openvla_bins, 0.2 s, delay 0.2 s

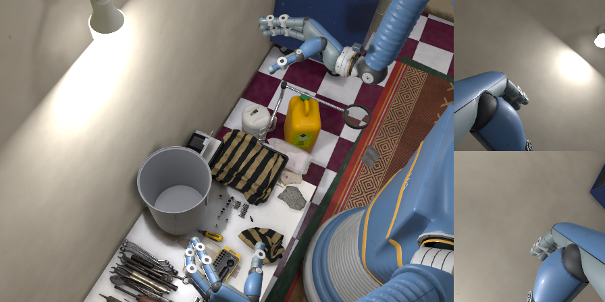R 132 -324 1509, -98 16 9, -10 -87 49, 154, tips 26 -17 196, 37 167 199, 7 168 200, -22 168 194. L 3 261 1336, -10 -78 62, 96 9 27, 154, tips 26 17 196, 37 -167 199, 7 -168 200, -22 -169 194. Camera 1829, 2 -48 -88

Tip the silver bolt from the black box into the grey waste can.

128 133 137 128 128 128 255 128 128 128 128 128 128 128 128 128 128 128 128 128 133 137 128 128 128 255 128 128 128 128 128 128 128 128 128 128 128 128
